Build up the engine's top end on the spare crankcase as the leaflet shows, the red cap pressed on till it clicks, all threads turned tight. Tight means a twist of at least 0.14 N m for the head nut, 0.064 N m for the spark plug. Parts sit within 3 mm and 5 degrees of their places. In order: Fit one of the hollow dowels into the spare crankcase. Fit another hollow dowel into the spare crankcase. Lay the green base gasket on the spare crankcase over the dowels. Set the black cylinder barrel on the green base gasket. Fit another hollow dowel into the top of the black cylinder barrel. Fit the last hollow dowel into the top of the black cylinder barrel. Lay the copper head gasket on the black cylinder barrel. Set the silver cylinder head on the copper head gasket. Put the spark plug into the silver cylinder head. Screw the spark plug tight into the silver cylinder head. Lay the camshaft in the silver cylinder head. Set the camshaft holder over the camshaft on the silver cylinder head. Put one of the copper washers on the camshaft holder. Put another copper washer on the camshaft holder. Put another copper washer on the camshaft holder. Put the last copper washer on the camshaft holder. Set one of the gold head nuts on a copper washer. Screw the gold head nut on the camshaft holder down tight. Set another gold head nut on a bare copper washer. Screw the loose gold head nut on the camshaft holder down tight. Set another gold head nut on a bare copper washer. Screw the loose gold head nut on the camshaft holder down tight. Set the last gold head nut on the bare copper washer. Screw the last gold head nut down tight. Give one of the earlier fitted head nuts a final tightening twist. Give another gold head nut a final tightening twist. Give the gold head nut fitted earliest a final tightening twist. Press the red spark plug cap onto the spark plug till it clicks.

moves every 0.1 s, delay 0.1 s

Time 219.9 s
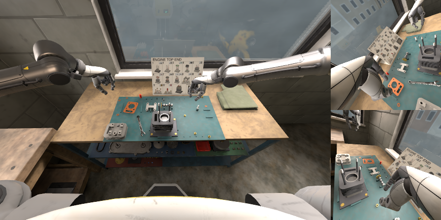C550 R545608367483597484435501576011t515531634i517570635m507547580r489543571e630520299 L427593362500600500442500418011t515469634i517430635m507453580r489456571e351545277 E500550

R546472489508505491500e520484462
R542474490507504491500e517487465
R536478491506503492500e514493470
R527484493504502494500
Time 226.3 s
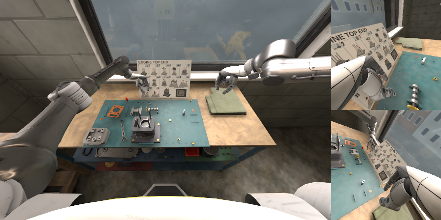C550 R571593362500600500442500582011t515531634i517570635m507547580r489543571e640515277 L463639410531588463428497431012t515470634i517430635m507453580r489456571e413579328 E500550

L500537498
L499524499
L500513497e541492509
L501504494e522495505
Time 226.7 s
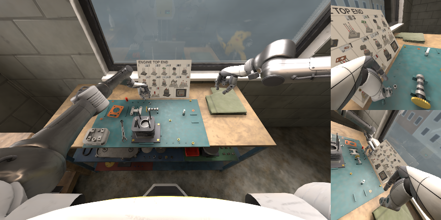C550 R571593362500600500442500582011t515531634i517570635m507547580r489543571e640515277 L462654411531588463428497431012t515470634i517430635m507453580r489456571e430580331 E500550

L500499495e507499501
Le501500500
hold
hold
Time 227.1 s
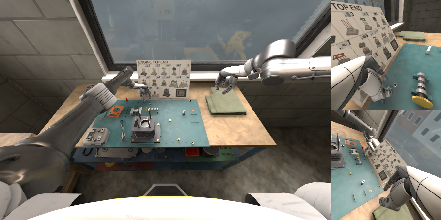C550 R571593362500600500442500582011t515531634i517570635m507547580r489543571e640515277 L463655411531588464428497431012t515470634i517430635m507453580r489456571e431580332 E500550

hold
hold
L501499495501500500500e485507496
L505503491e470513491
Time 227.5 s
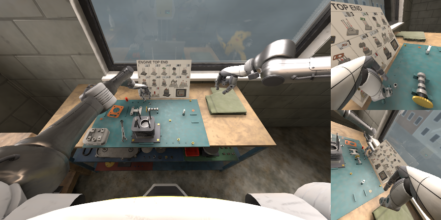C550 R571593362500600500442500582011t515531634i517570635m507547580r489543571e640515277 L463655411530588464428497431012t515470634i517430635m507453580r489456571e428580331 E500550

L507510484e470518489
L509513483
L508512488
L505509492
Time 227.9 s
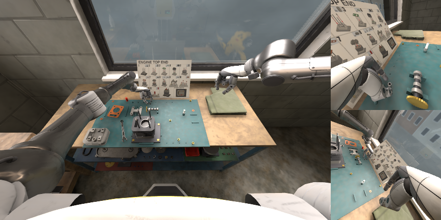C550 R571593362500600500442500582011t515531634i517570635m507547580r489543571e641515277 L467660406530588464428497431012t515470634i517430635m507453580r489456571e419587327 E500550

hold
L500500497
Li499500500
Lt501496500i500502500
Lt501495500i500503500
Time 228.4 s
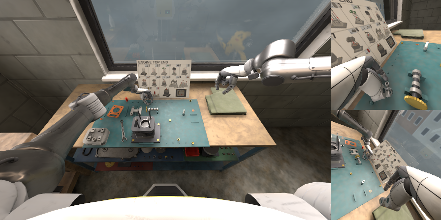C550 R571593362500600500442500582011t515531634i517570635m507547580r489543571e640515277 L467662406530588464428497431012t515470634i516430635m507453580r489456571e419588326 E500550

Lt501495500i500504500
Lt501495500i500504500
Lt501496500i500504500
Lt501496500i501504500
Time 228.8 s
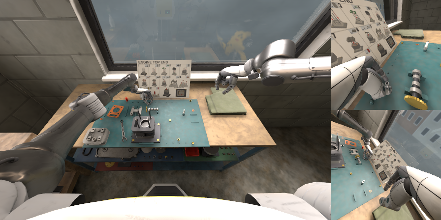C550 R571593362500600500442500582011t515531634i517570635m507547580r489543571e640515277 L467662406530588464428497431004t516464634i517434635m507453580r489456571e419588326 E500550

Lt501496500i501504500
Lt501496500i501504500
Lt500498499i500502499
Lt500494498i500506498m500500498r500500498
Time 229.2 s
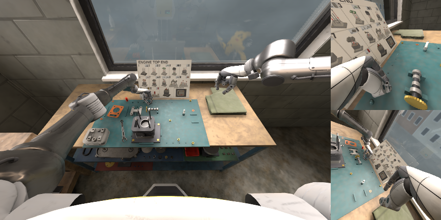C550 R571593362500600500442500582011t515531634i517570635m507547580r489543571e640515277 L467662406530588464428497431000t517461635i518436636m507453580r489456571e419588326 E500550

Lt501492497i501508497m500500496r500500497
Lt500495498i500505498r500500497
Lt500496499i500503499m500500497r500500497
Lt500496499m500500497r500500497
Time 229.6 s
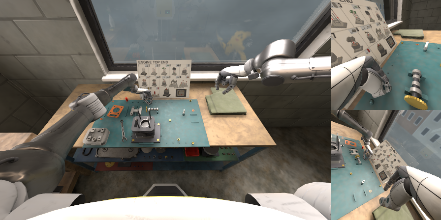C550 R571593362500600500442500582011t515531634i517570635m507547580r489543571e640515277 L467662405530588464428497431000t517461634i517437635m507453576r489456568e419588326 E500550

Lt500496499m500500497r500499497
Lt500496499
hold
hold
L499498497
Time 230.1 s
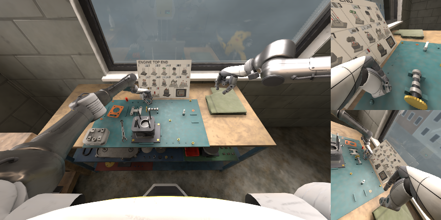C550 R571593362500600500442500582011t515531634i517570635m507547580r489543571e640515277 L467662406530588464428497431000t517461634i517437635m507453574r489455565e419588326 E500550

L499497496
hold
hold
hold
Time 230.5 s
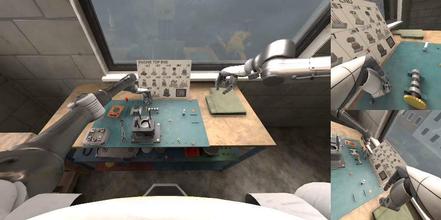C550 R571593362500600500442500582011t515531634i517570635m507547580r489543571e640515277 L467662405530588464428497431000t517461634i517437635m507453574r489455565e417588326 E500550

L500492497
L500484496
L498475491500499500500
L497469484500498499500
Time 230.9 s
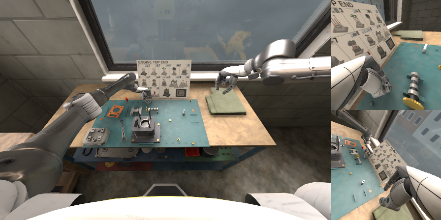C550 R571593362500600500442500582011t515531634i517570635m507547580r489543571e640515277 L467656404530588464428497431000t517461634i517437635m507453574r489455565e410587324 E500550

L495466472500497499500
L495465461500496499500t500495499i501505499e444485477
L495466455500495499500t500494498i501506498m500500499r500500499
L496466456499495499500t500493498i501507498m500499498r500499498
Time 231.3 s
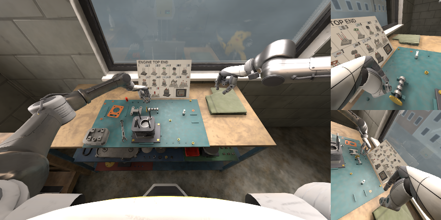C550 R571593362500600500442500582011t515531634i517570635m507547580r489543571e640515277 L466642390532589467432498426000t517460634i517437635m507453573r489455565e387581315 E500550

L496470460499495499500t500492498i501507498m500500497
L497474466499496499500t500492498i501507498m500500497r500499498
L498480475499498499500t500492498m500500497r500499498
L498487483499499499500t500492497r500499498
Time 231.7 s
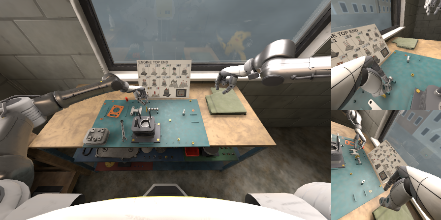C550 R571593363500600500442500582011t515531634i517570635m507547580r489543571e640515278 L465631376535589469437498422000t517460634i517437635m507452570r489454562e373574306 E500550

L499493491t500492497m500499498
Lt500494498i501507498
Lt500495498i501506498
Lt499497499i500504499m500501502r500501501
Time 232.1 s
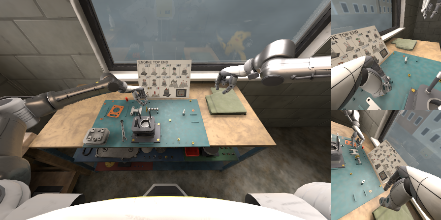C550 R571593363500600500442500582011t515531634i517570635m507547580r489543571e640515277 L465629374535588469437498422000t517460634i517437635m507451568r489453561e372573305 E500550

Lt499497499m500501503r500501502
Lt499496499i500503499m500501504r500501503
L499500500t500496499r500501503
Lt500496499m500500502
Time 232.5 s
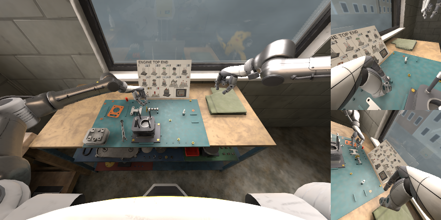C550 R571593363500600500442500582011t515531634i517570635m507547580r489543571e640515277 L465629374535588469437498422000t517461634i517437635m507453572r489455564e372574305 E500550

L500500500t500496499
Lt500496499i501504499m500500501
Lt500496499
Lt499496499
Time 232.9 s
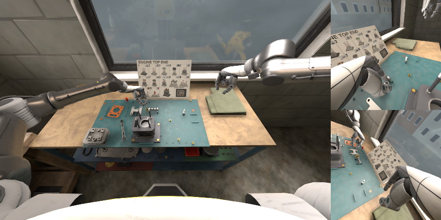C550 R571593363500600500442500582011t515531634i517570635m507547580r489543571e640515277 L465630374535588469437497422000t517461634i517437635m507453573r489455565e372574305 E500550

Lt499496499 B496500500
Lt499496499 B485501499
Lt499496499 B474503498
Lt499496499 B472504498
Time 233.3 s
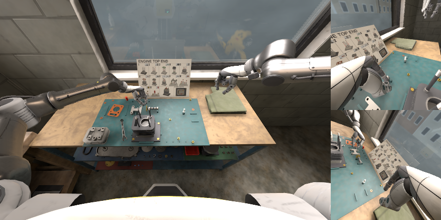C550 R571594361500600499442501582011t515531634i517570635m507547580r489543571e640515274 L465630373535588468437497422000t517461634i517437635m507453573r489455565e372573302 E500550

Lt499496499 B482502499
L499500500500499500500t499496499
Lt499496499
Lt499496499
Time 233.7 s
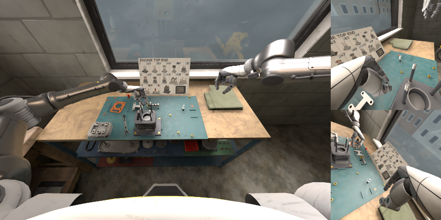C549 R571593364500600500442500582011t515531634i517570635m507547580r489543571e640515280 L465630376535588469438498422000t517461634i517437635m507453573r489455565e373574307 E500550

Lt499496499
Lt499496499
Lt499496499
L499498497t499496499
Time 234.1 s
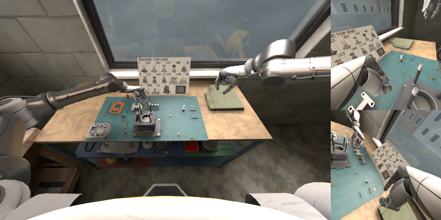C550 R571593362500600500442500582011t515531634i517570635m507547580r489543571e640515277 L465629374535588469438498422000t517461634i517437635m507453573r489455565e372574305 E500550

Lt499496499
Lt499496499
Lt499496499
L500497498t499496499
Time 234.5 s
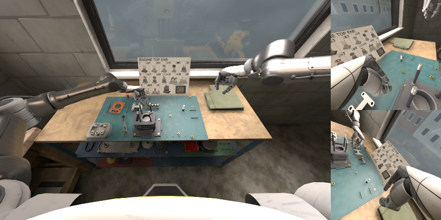C550 R571593363500600500442500582011t515531634i517570635m507547580r489543571e640515277 L465630374535588469438497422000t517461634i517437635m507453573r489455565e372574304 E500550

L499490497t499496499
L499481497500499500500t499496499
L499469496500497500500t499496499
L499460492500497500500t499496499
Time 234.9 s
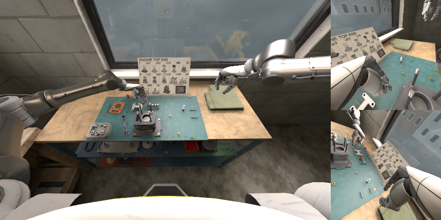C550 R571593363500600500442500582011t515531634i517570635m507547580r489543571e640515277 L465622374536588470439497421000t517461635i517437635m507453573r489455565e371570304 E500550

L498454482500496500500t499496499
L496455470500495500500t499495498i500505498
L494469456499495500500t500494498i501506498m500500499
L494483448499496500500t500494498m500500498r500500499
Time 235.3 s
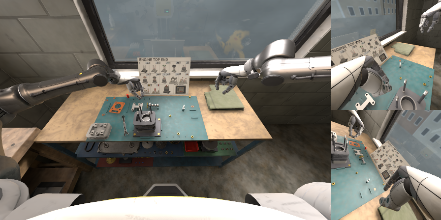C550 R571593362500600500442500582011t515531634i517570635m507547580r489543571e640515277 L463605362538589473445497417000t517460634i517437635m507453573r489455565e362560297 E500550

L494495448499497500500t500493498i501507498r500499498
L495501456499498499500t500492498i501508498m500500497r500499497e484493474
L497507471499499499500t500492498e490497483
L498511486t500492498m500499497r500499498
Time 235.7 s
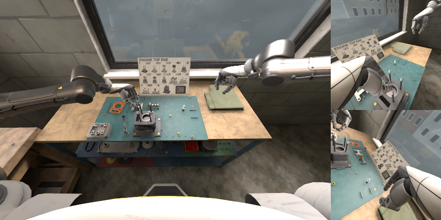C550 R571593363500600500442500582011t515531634i517570635m507547580r489543571e640515278 L461605345539588474448498414000t517460634i517437635m507452570r489454562e355557286 E500550

L499509495t500493498i501506498
L500503498t499496499i500504499m500500501r499500500
Lt499496499i500503499m500501503r500501502
Lt499496499r500501503
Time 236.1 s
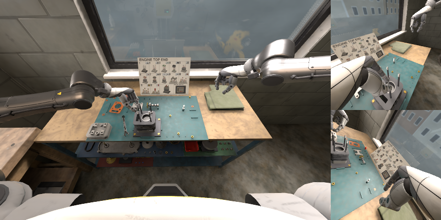C550 R571593363500600500442500582011t515531634i517570635m507547580r489543571e640515278 L461607344539588473448497415000t517461635i517437636m507452570r489454562e355558285 E500550

Lt500496499m500500503r500501503
Lt500496499
L501501498t500496499
L503502496t500496499
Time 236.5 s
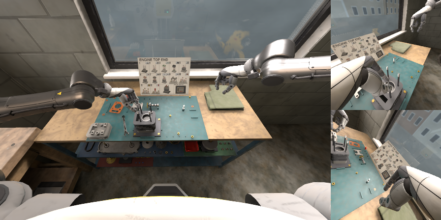C550 R571593363500600500442500582011t515531634i517570635m507547580r489543571e640515278 L461607344539588473448497415000t517461635i517437636m507452573r489455565e355558285 E500550

L503502495t500496499
Lt500496499
Lt500496499
Lt499496499
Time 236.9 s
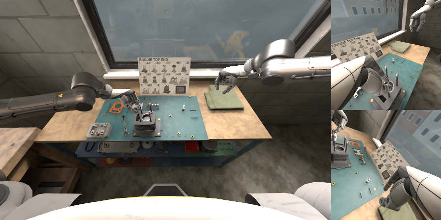C550 R571593363500600500442500582011t515531634i517570635m507547580r489543571e640515278 L462608343539588473448497415000t517461635i517437636m507452573r489455565e355559285 E500550

Lt499496499
L500500499t499496499
L500503499t499496499
L500506499t499496499
L500508499t499496499
L500514499t499496499
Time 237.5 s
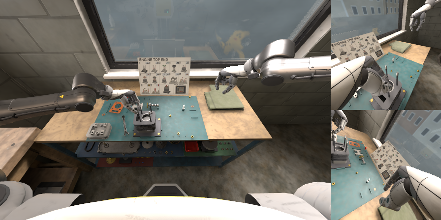C550 R571593363500600500442500582011t515531634i517570635m507547580r489543571e640515278 L462610343539588473448497415000t517461635i517437636m507452573r489455565e355561285 E500550

L500522499t499496499
L500528499t499496499
L500531499t499496498
L500529499t499496498
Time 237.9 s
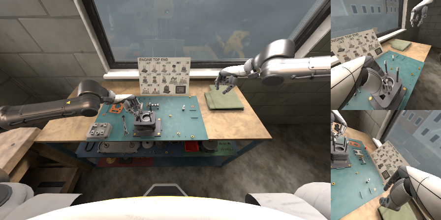C550 R571593363500600500442500582011t515531634i517570635m507547580r489543571e640515278 L462620343539588473448497415000t517461635i517437635m507452573r489455565e356568284 E500550

L499526499t499496498
L500520498t499496499
L500513499t499496499
L500507499t499496499
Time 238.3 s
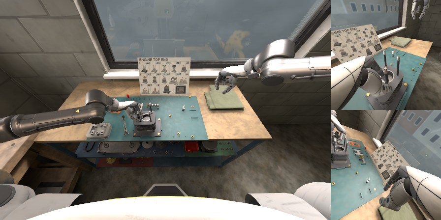C550 R571593363500600500442500582011t515531634i517570635m507547580r489543571e640515278 L462630343539588473448497415000t517461634i517437635m507452573r489455565e357574284 E500550

Lt499496499
Lt499496499
Lt499496499
Lt499496499
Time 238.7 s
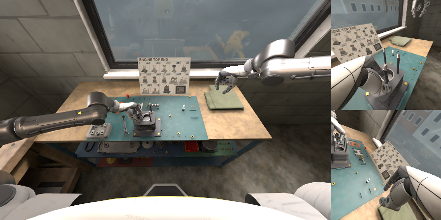C550 R571593363500600500442500582011t515531634i517570635m507547580r489543571e640515278 L462632343539588473448497415000t517461634i517437635m507452573r489455565e357575283 E500550

Lt499498499i500502499
Lt500500499i500499500
Lt500501500
Lt500501500i500499500
Lt500501500i500498500
Lt500502500i500497500
